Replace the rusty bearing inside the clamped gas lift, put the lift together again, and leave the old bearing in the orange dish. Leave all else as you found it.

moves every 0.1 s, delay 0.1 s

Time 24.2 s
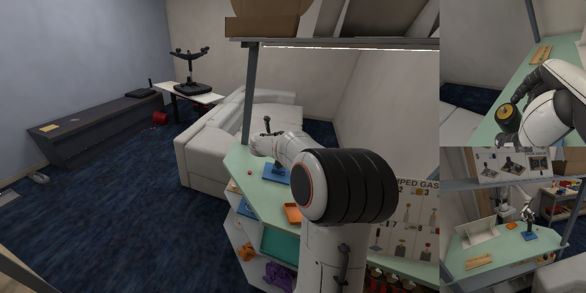C534 R584620432516557580598499480041t522524677i522609678m509562605r486557594l470555585e543544290

hold
hold
Rt500506500i500494500
hold
Rt500506500i500494500
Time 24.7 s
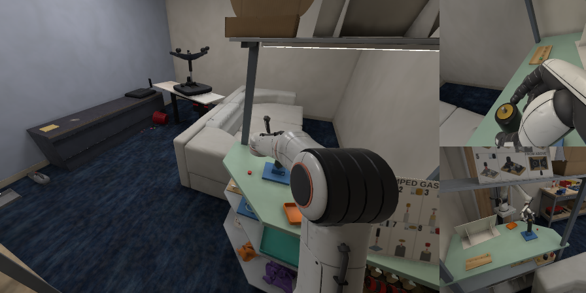C534 R584620432516557580598499480034t522528677i522605678m509562605r486557594l470555585e543544290

Rt500505500i500494500
Rt500504500i500494500
Rt500504500i500494500
Rt500503499i500496499
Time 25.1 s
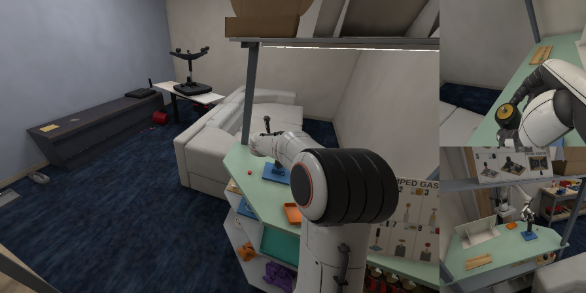C534 R584620432516557580598499480028t522532677i522600679m509562605r486557594l470555585e543544290

Rt501511498i501488497m500500497r500500497l500501497
Rt501519496i502481495m500499495r500500496l501500496
Rt501521495i502479495r500500496l501501496
Rt501522495m500500495r500500496l501501496
Ri503479495m500500495r500500496
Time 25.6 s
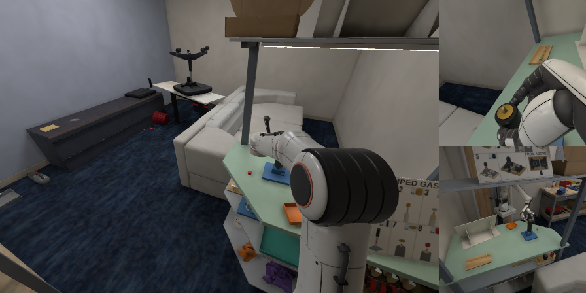C534 R584620432516557580598499480025t521534676i521598678m509562600r486557589l470557580e543544290

Rm500500496r500501496l500501497
Rm500500496r500501496l500501497
Rm500500496r500501496l500501497
Rm500500496r500501496l500501497
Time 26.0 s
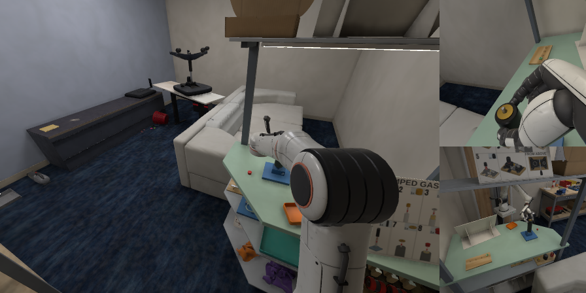C534 R584620432516557580598500480025t521534676i522598678m509562594r486558584l470558575e543544290

Rm500501496r499501497l500501497
hold
R500492499m500502498r499502498
R500484499
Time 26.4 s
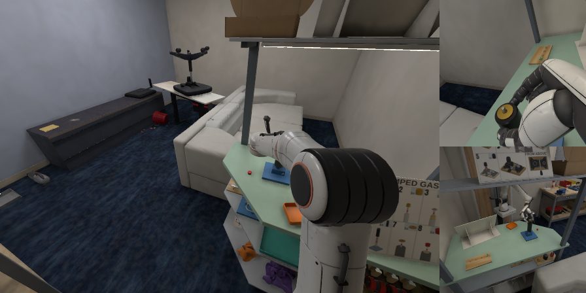C534 R584619432516558580598500480026t521534676i522598678m509563590r486559580l469559573e543544290

R501476499
R501472498
R500466498
R500458499
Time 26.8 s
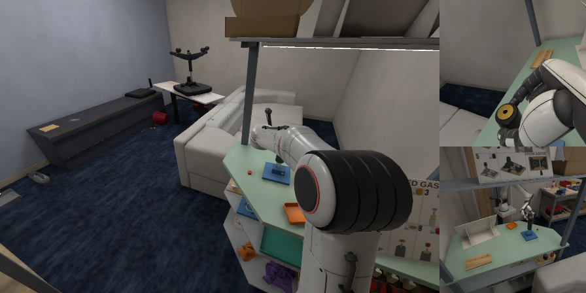C534 R584608431516558580598500480026t520534676i521598678m509564589r485560580l469559572e543542286

R500451500
R501448500
R501447499
R500448499
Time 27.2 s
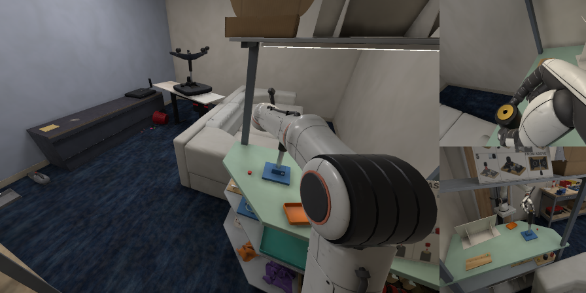C534 R584590432516558580598500480026t520534676i522598678m509564589r485560580l469559572e543541282

R493458507t504521495r500501499
R484473517
R476496526
R472514530
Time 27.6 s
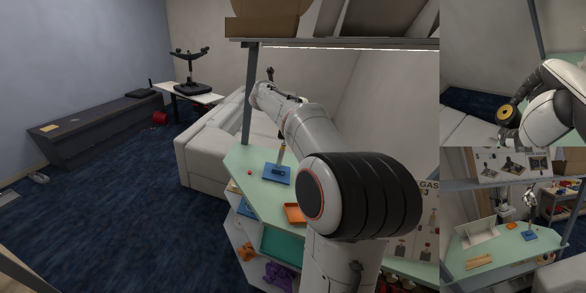C534 R579575437516558580598500480026t521534676i522598678m509564589r486561579l469559572e542542284

R471526531
R473528529
R476531524
R480537521
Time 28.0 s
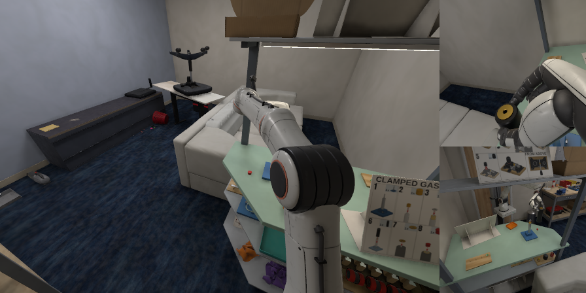C534 R567587450517558580598500480026t521534676i522598678m509564589r486561579l469559572e538549298

R485543515
R490547510
R494548505
R498548501
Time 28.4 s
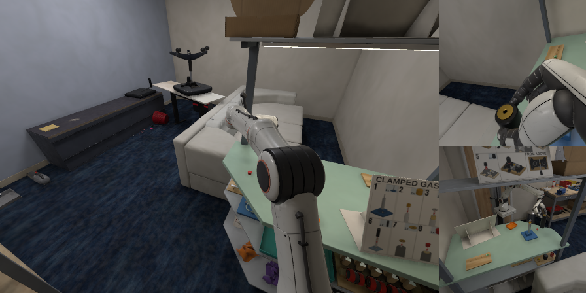C534 R560606456517558580598499480026t521534676i522598678m509564589r486561579l469559572e535556308

R500548499
R501545498
R501537497
R501530497
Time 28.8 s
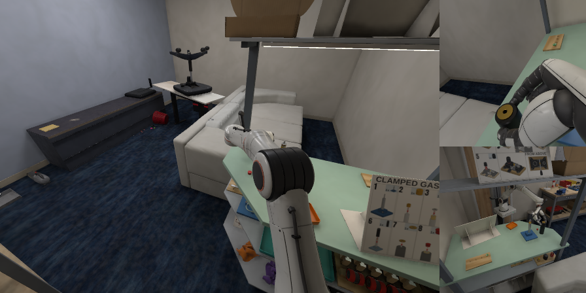C534 R560629457516557580598500480026t521534676i522598678m509564589r486561579l469559572e534561313

R501519498
R501512498
R500507499
R500508499
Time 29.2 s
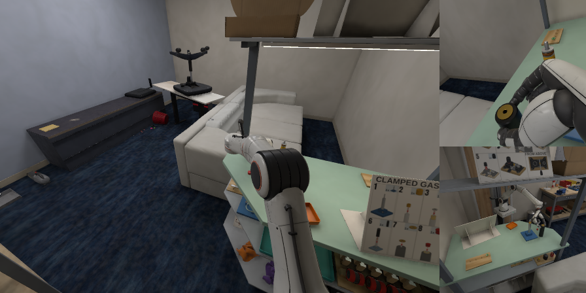C534 R560636457516557580598500480026t521534676i522598678m509564589r486561579l469559572e533562315

R500504499
R501500498
hold
hold
R501499499t503518496i502482496
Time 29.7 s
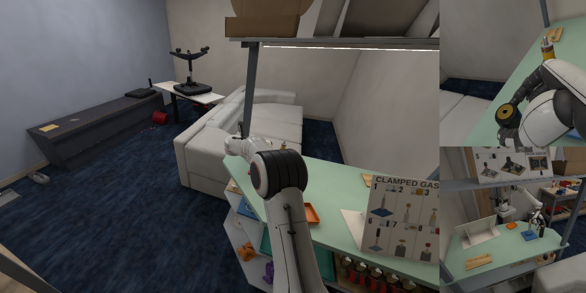C534 R560638457516557580598500480026t521534676i522598678m509564589r486561579l469559572e533563316

Rt501508499i501492499
Rt500499500i500501500
hold
Rt500499500i500501500
Rt500498500i500502500
Rt500496500i500505500m500500501r500500501l500500501
Rt500491500i500510500m500499507r500499502l501497504
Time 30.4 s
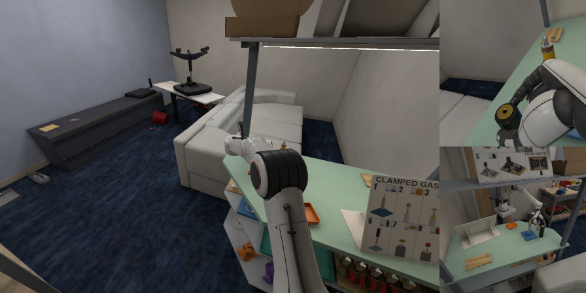C534 R560638457516557580598500480032t521530677i521602678m509564589r486561580l469559573e533563316

Rt500493500i500508500m500497510r500497509l501497508
Rm500498511r500498506l500499505
Rm499500508l500500503
Rm499501505r500498505l501500502
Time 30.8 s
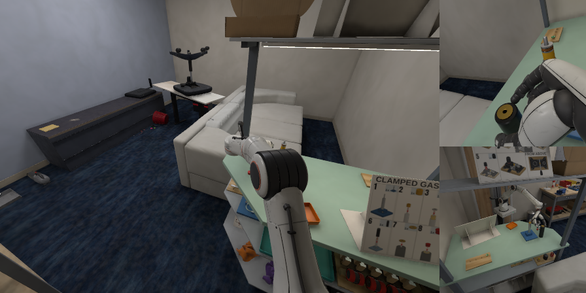C534 R560638457516557580598500480041t521523677i521610678m509561601r486558587l469556579e533563316

Rm500500503
Rl501500502
Rm500500501r500501502l500500502
Rr500501502l500500503
hold
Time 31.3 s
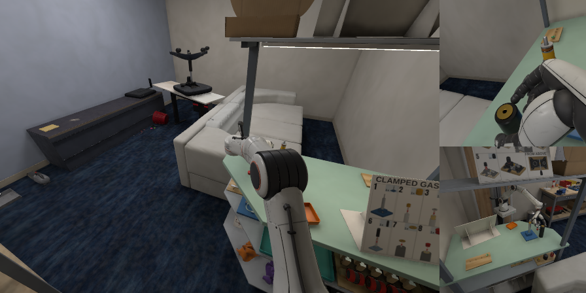C534 R560638457516557580598500480042t521523677i521610678m509562605r486557592l469556582e533563316

Rt500503500i500498500r500500501l501499502
R500491498t500508500i500492500
R500481496t500506500i500489500
R500471489t500505500i500494500
R501466480t500504500i500496500
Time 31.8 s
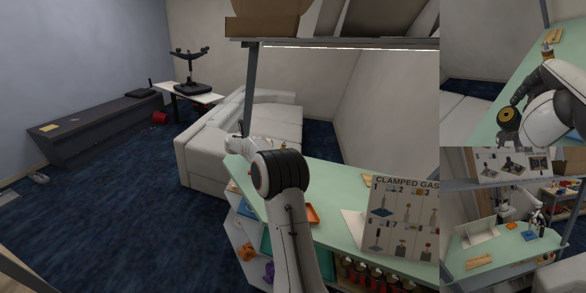C534 R560634456516557580598500480032t521529677i522603678m509562605r486557594l470555585e533562314

R502468468499500501500t500504500
R504473457t500503499i500494499r500500499l500500499
R507478451499500500500t500502500i500499500r499500500
R509480451498500500500r500501500
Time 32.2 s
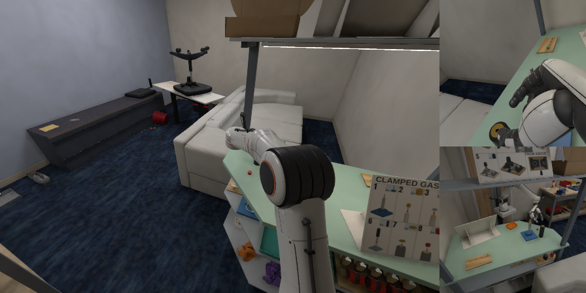C534 R560621443516558580598500481026t521533676i522599678m509562605r486557594l470555585e535551301

R516480454497500501500
R525479459496501501500l501500500
R532481469495501501500
R534485480496500501500
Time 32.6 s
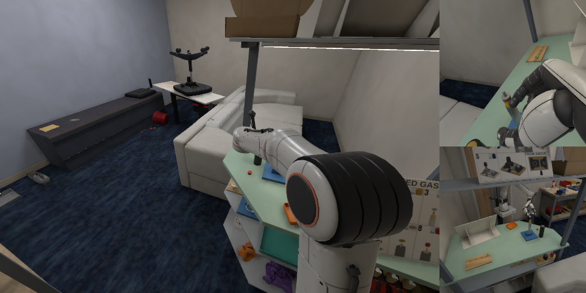C534 R569611422515561578598500481025t521534677i522599679m509562605r486558594l470555584e541540278

R529492493497500501500r500499500
R518500503498501500500
R508504506
hold
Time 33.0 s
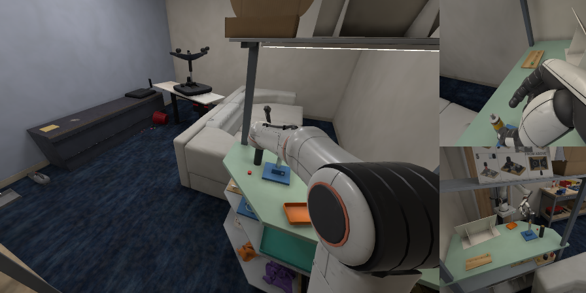C534 R579609420514564575598500481025t521534677i522599679m509562605r486557594l470555584e542539277

hold
hold
R501503506
R503508513
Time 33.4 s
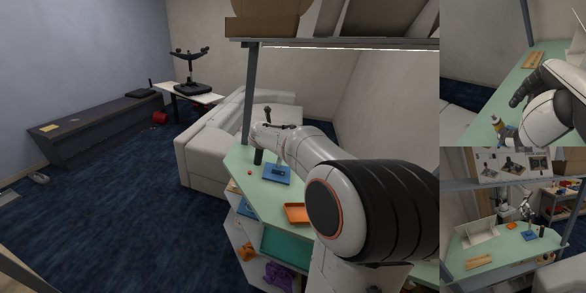C534 R580610421515564575598500481025t521534677i522599679m509562605r486557594l470555584e542540278

R505512519
R506513521
R504510518
R503507513
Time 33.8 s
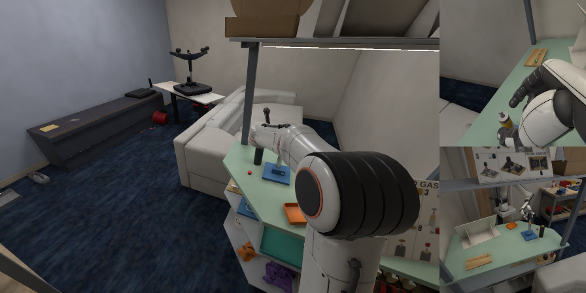C534 R581615429515565575598500480025t521534677i522599679m509562605r486557594l470555584e543543286

hold
R501500500
hold
R500499499
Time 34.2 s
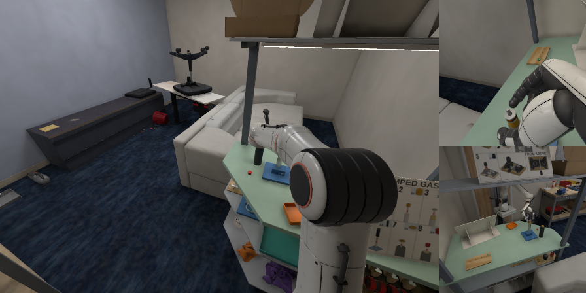C534 R582617432515564575598500480025t521534677i522599679m509562605r486557594l470555584e543544290

Rt500503500i499496500
Rt500505500i499494500
R500498499t500505500i500493499
Rt500504500i500493499
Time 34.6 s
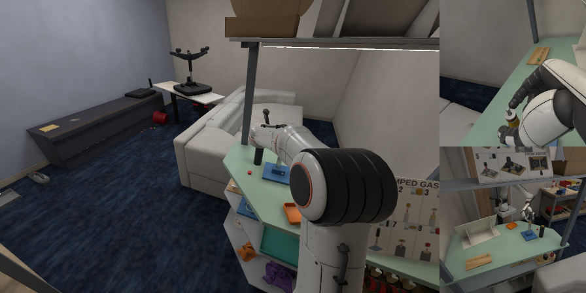C534 R582617432515564575598500480019t522538677i521595679m509562605r486557594l470555584e543544290

Rt500504500i500494500
Rt500504500i499500500
Rt500504500i500501500
Rt500504500i500501499
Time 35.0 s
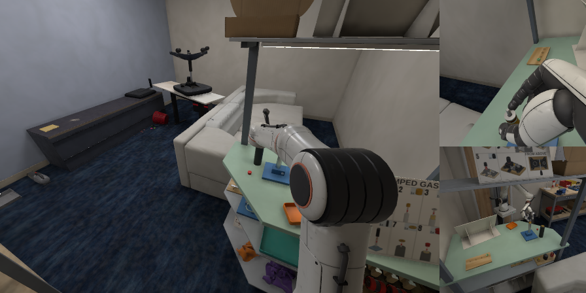C534 R582617432515564575598500480013t522543677i521593679m509562605r486557594l470555584e543544290

Rt500504500
Rt499504500m499500500
Rt499504500
Rt500504500i501501500
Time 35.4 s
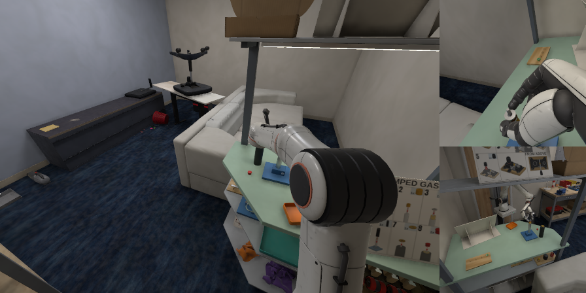C534 R582617432515564575598500480008t521548677i522593678m508562606r486557594l470555584e543544290

Rt500504500
Rt500504500
Rt500504500i500501500
Rt500500499
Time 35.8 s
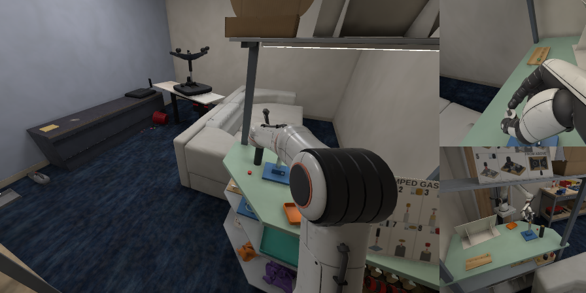C534 R582617432515564575598500481005t521552677i523594678m508562606r486557594l470555584e543544290

Rt500503498i500496499m500500498r500501498l500501499
Rt501506498i500494499m500499495r500500496l501500496
Ri499494499m501500495r500500496l501500496
Ri499496499m501500495r500500496l501501496
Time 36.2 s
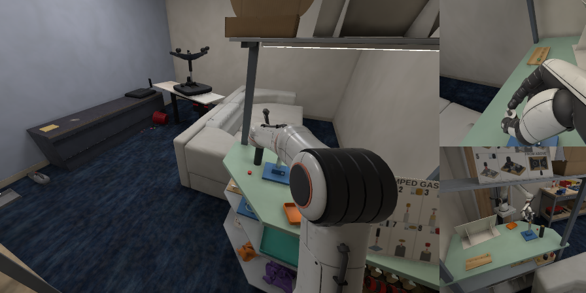C534 R582617432515564575598500480003t522553676i523593678m508562601r486557590l470555581e543544290

Ri500495499m501500496r500500496l501501496
Rt500506498m500500496r500500496
Rm500500496r499501496l500501497
Rm500500496r499501496l500501497
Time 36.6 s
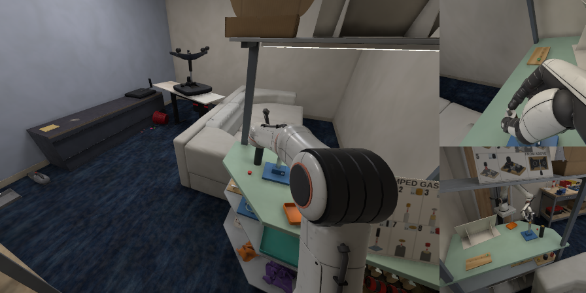C534 R582617432515564575598500481003t522554676i522593678m509562597r487557586l471557577e543544290

R500496499m500500496
R501492499m500501496r500501497l500501498
R501489499
R500488499
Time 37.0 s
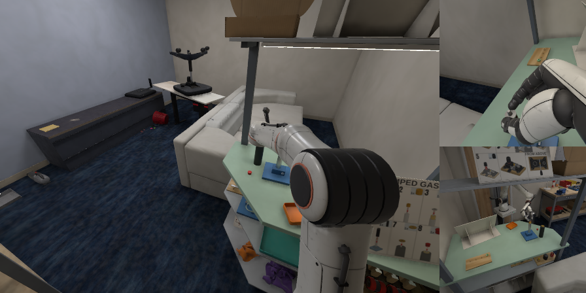C534 R582615432515564575598500481003t522554676i522593678m509563591r486558582l470558574e543544290

R500489499t499505499r499502499
R500490499
R501494499
hold
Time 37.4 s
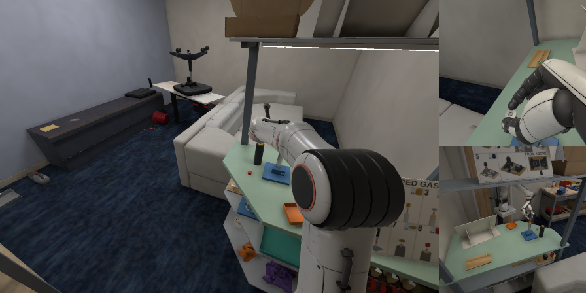C534 R582610432515564575598500480003t520554676i522593678m509563591r485560581l469559573e543544288

hold
R500499499
R500498499
R502491499500502500500
R506485499500505500500
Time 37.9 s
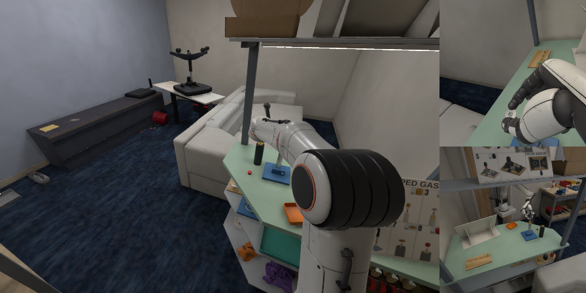C534 R582609432516564575598500479003t520554676i522593678m509563591r485560581l469559573e543544288

R512484500500510500500
R517488501500514500500
R523491501500517500500
R528495499500518500500
